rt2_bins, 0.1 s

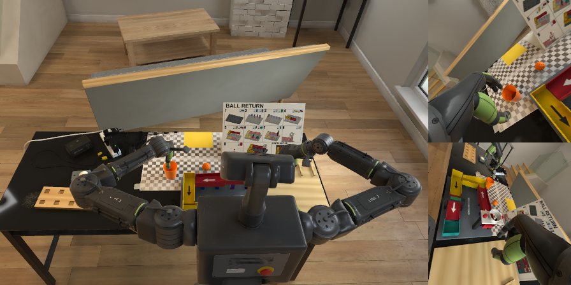R 421 -228 234, 1 0 -100, 56 83 1, 15, tips 15 26 124, 15 68 126, 6 43 74, -10 40 66, -22 39 59. L 500 259 188, 0 0 -100, -100 7 0, 56, tips 15 -13 124, 23 -84 125, 6 -83 125, -10 -40 65, -21 -39 59. Base. Camera -424 151 1247, 70 -6 -71, -4 -100 5

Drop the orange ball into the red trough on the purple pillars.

0 126 115 129 127 128 105 215 128 128 128 128 128 128 128 128 128 128 128 128 128 128 128 139 110 120 128 127 125 124 128 123 128 128 131 128 128 131 128 129 128 127 128 128 126 128 128 128
